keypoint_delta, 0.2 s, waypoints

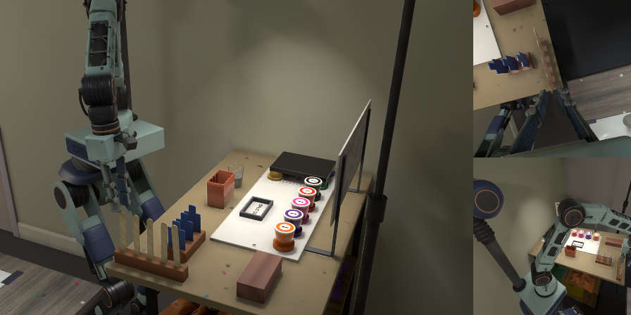R -276 588 1030, 9 99 -4, -39 0 -92, 26. Base. Camera 775, 1 41 91, 100 -2 0

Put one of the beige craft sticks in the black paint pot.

R501524502 B500500500
